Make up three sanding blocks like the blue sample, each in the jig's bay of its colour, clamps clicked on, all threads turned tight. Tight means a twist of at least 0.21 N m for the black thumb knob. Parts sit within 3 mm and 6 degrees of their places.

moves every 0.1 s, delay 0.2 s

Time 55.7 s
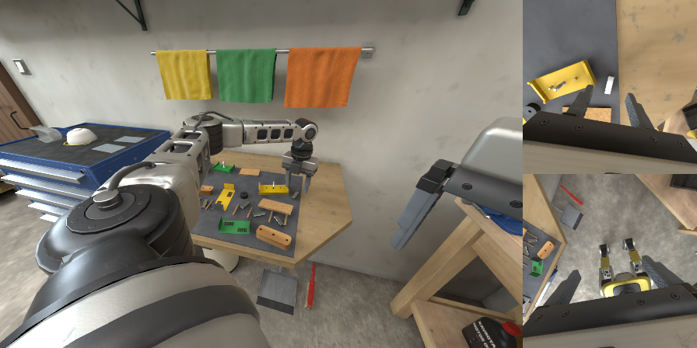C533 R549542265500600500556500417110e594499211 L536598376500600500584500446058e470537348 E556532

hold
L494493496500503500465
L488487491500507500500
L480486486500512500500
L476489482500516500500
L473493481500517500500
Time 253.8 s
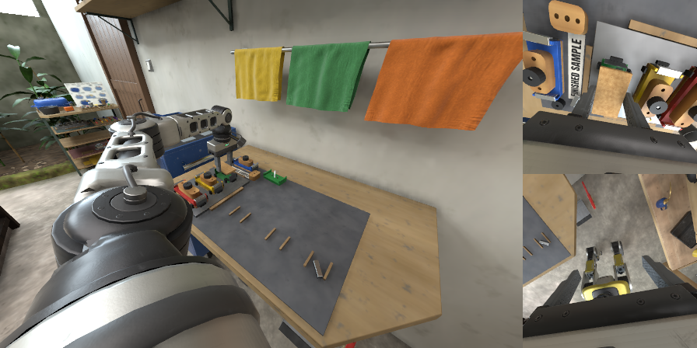C533 R567541239500600500556500417110e605506181 L465595406493600506437500422049e438537338 E556532

L501505499
L501504499
L501504499499500499500
L501504500498500497500
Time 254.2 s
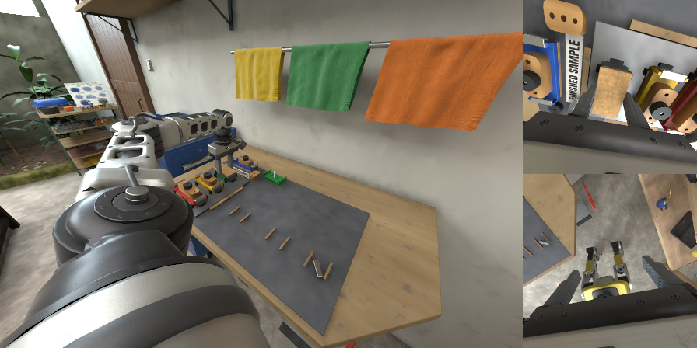C533 R567541239500600500556500417110e605506181 L466597406493600506437500422049e438537339 E556532

L500506500497500496500
L499508500497500496500
L499510500497500497500
L500511500498500498500
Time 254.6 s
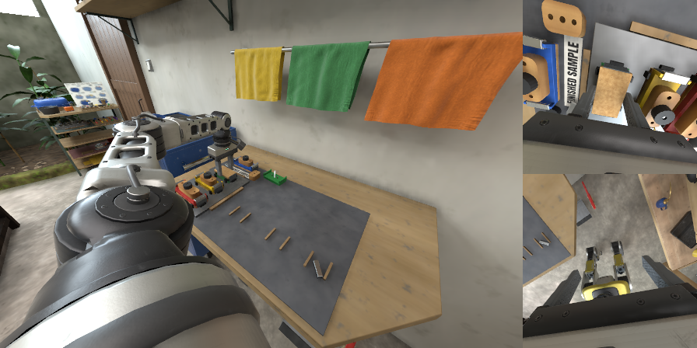C533 R567541239500600500556500417110e605506181 L466600406498600502437500422049e439537339 E556532

L500509501
L500507500
hold
L500501500
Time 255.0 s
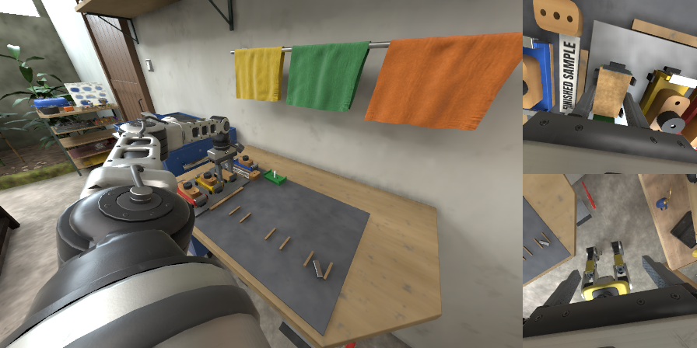C533 R567541239500600500556500417110e605506181 L466604406500600500437500423049e440538340 E556532

hold
hold
L500500500500500500513
hold
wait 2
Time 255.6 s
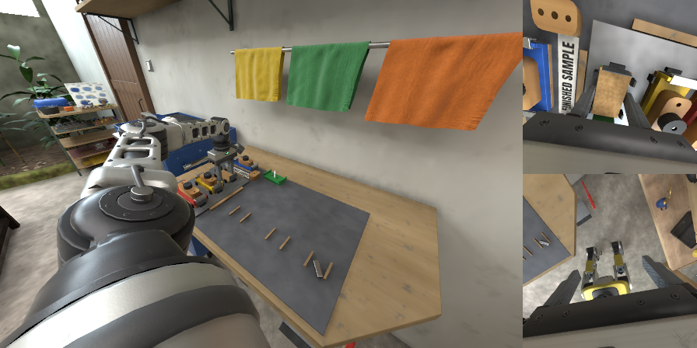C533 R567541239500600500556500417110e605506181 L466604406500600500437500423062e440538340 E556532

L500496500
L500489500
L505481500
L515476500
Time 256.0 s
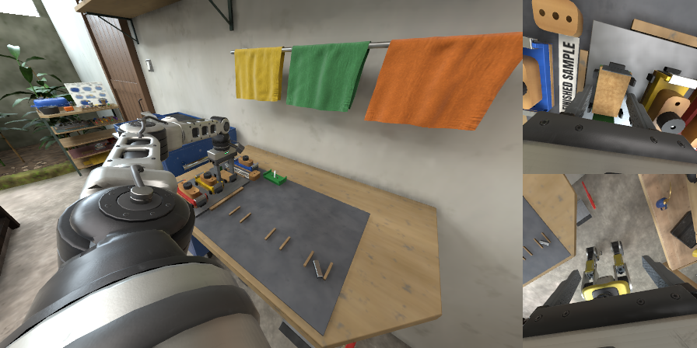C533 R567541239500600500556500417110e605506181 L466603406500600500437500422062e440538340 E556532

L529476499500502500500
L542479499500503500500
L551484498500503500500
L554489498499502500500
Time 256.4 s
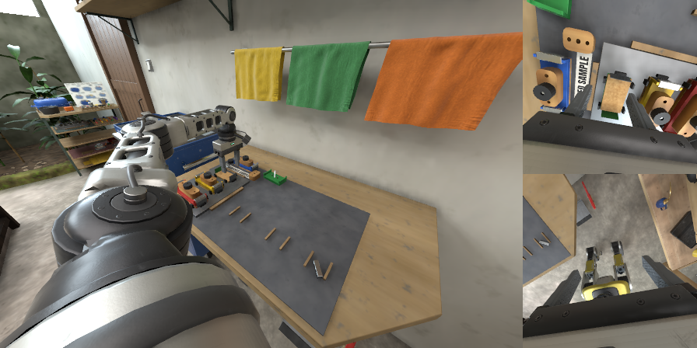C533 R567541239500600500556500417110e605506181 L478592406500600500435500424062e444538342 E556532

L554493498499502500500
L555496499500503500500
L553499499500503500500
L548503498500502500500
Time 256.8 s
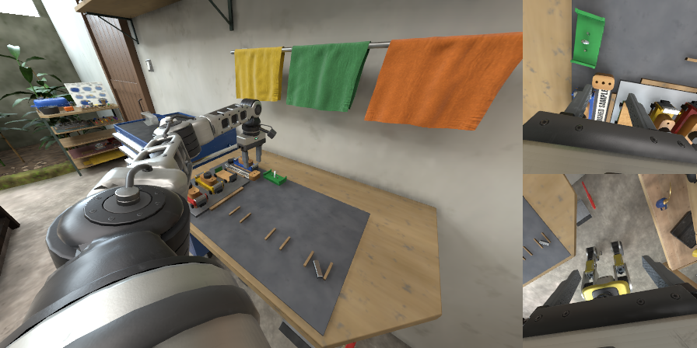C533 R567541239500600500556500417110e605506181 L501588405500600500432500426062e460540347 E556532

L538507499501502500500
L524510500
L512510500
L504507500
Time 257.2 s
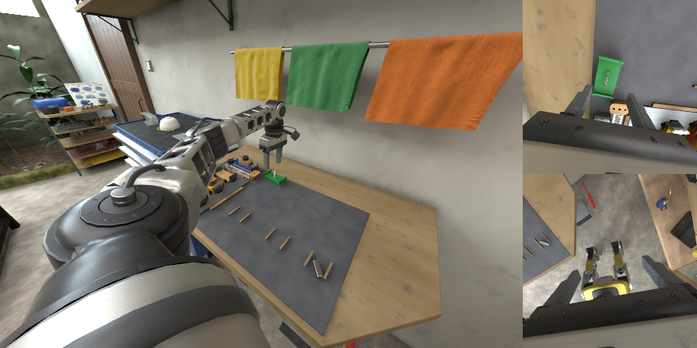C533 R567541239500600500556500417110e605506181 L517590404500600500430500428062e471542348 E556532

L501504500
hold
hold
hold
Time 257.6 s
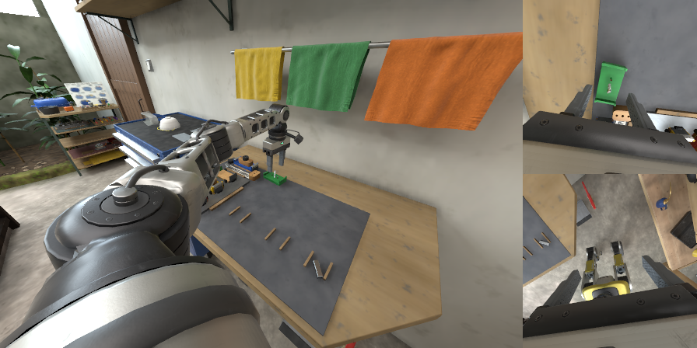C533 R567541239500600500556500417110e605506181 L519593404500600500430500428062e474543348 E556532

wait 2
L499508500e498498500
L499517501e500502500
L499522502
L499523501
L500520500
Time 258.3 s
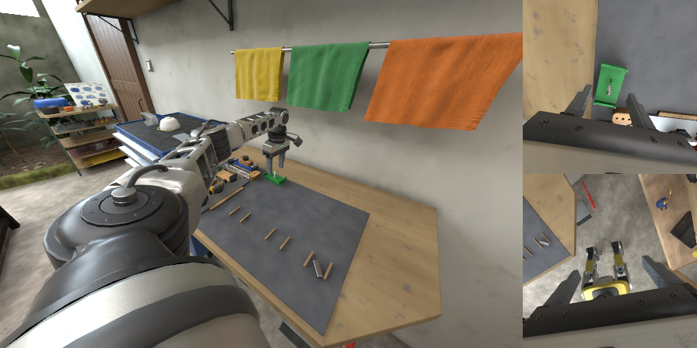C533 R567541239500600500556500417110e605506181 L519596405500600500430500428062e474543348 E556532

L500516500
L500510500
L500506500
hold
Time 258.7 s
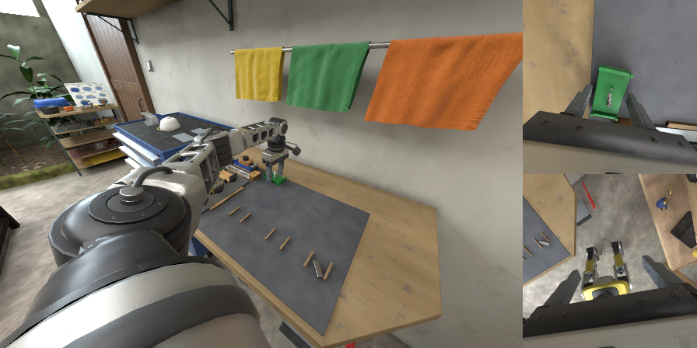C533 R567541239500600500556500417110e605506181 L519605405500600500430500428062e474547348 E556532

hold
hold
L500500500500501500480
hold
hold
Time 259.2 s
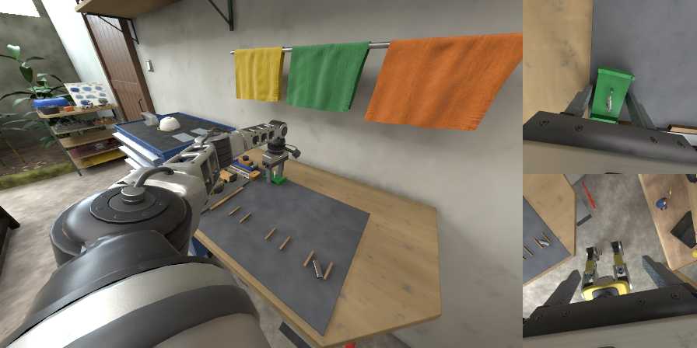C533 R567541239500600500556500417110e605506181 L519607405500600500430500428062e475547348 E556532

hold
L500497500
L500492500500500500492
L500485500
